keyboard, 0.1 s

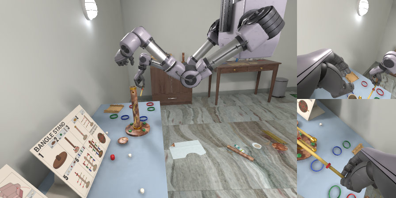R -76 378 1257, 34 94 0, -94 34 1, 3, tips 15 37 124, 21 55 125, 5 54 125, -12 43 56, -28 41 50. L -122 139 950, 22 71 66, 84 20 -50, 23, tips 15 -28 124, 22 -66 125, 5 -66 125, -11 -40 66, -27 -38 60. Base. Camera 1380, -3 36 93, 100 7 0

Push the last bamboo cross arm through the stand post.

R> x3 B -10 6 0.0
